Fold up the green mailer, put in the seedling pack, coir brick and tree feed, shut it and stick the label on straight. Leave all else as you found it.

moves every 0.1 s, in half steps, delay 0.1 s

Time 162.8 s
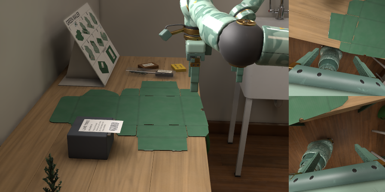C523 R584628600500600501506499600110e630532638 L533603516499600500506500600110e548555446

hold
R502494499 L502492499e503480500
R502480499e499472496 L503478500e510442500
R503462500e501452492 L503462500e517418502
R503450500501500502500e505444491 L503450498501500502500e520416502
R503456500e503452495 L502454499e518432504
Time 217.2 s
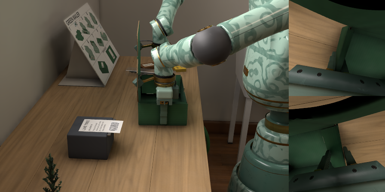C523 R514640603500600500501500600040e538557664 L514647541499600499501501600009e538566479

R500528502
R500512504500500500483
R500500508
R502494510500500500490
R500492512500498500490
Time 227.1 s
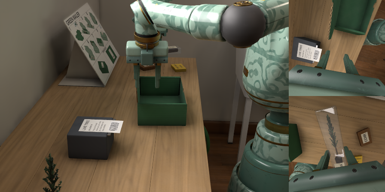C523 R512622654500600500465500594045e566549697 L501606517500599514600500499045e550548456

R519496468500434500500
R521496466500436500500
R519496464500436500500
R517496454500436498500
R513496440500440498500
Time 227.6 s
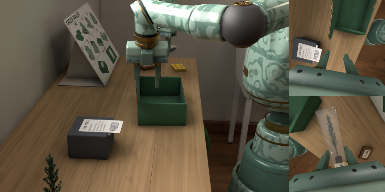C523 R517621644500600500416500555045e564549696 L501606517500599514600500499045e550548456

R509498420500458500500
R506500404500474500500
R504500390500480500500
R500500380498482500500
R500500374498482500500
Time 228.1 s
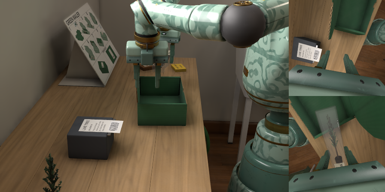C523 R518622619500600500403500524045e550551684 L501606517500599514600500499045e550548456

R500502374500482500500
R498502376500482502500
R498506380498482502500
R498512390498482500500
R498516404498486500500
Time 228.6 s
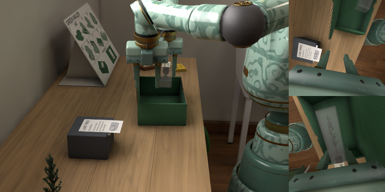C523 R518623585500600500400500506045e534554656 L501606516500599514600500499045e550548456

R501512442
R500504482498498502500
hold
hold
hold
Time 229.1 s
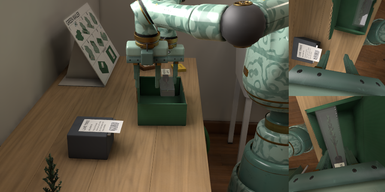C523 R517625575500600500400500501045e531556643 L501606517500599514600500499045e550548456

hold
R502512500
R502528500
R502546500
R500558500
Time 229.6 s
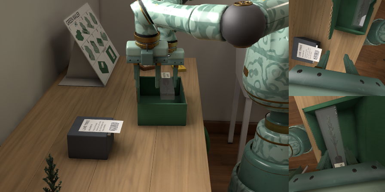C523 R517630574500600500400500501045e532559643 L501606517500599514600500499045e550548456

R500564500
R500562500
R502552500
R502540500500500500510
R500522500
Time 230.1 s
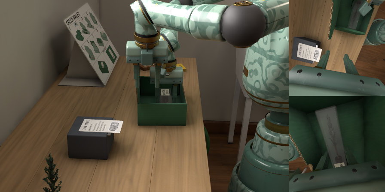C523 R517646574500600500400500501045e534569641 L501606517500599514600500499045e550548456

hold
hold
R502498500
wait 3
R500458500
R500418502
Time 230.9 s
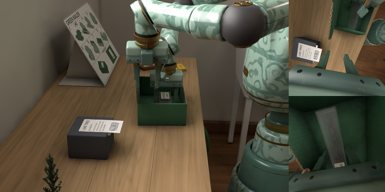C523 R518647574501600500400501501055e535571640 L501606517500599514600500499045e550548456

R500408508
R500418516500502500503 L502498500
R497434532500518502500
R493450550500534502506
R491470568500548504500
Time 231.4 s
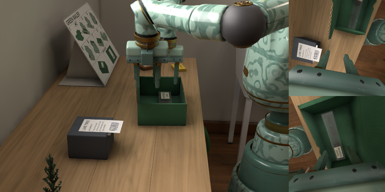C523 R517625579499600499401499511062e532557647 L501606516500599514600500499045e550548456

R489484582500560506504
R488494592498564506500
R488498596498564506504
R488500596500564506500
R488500596500564506504
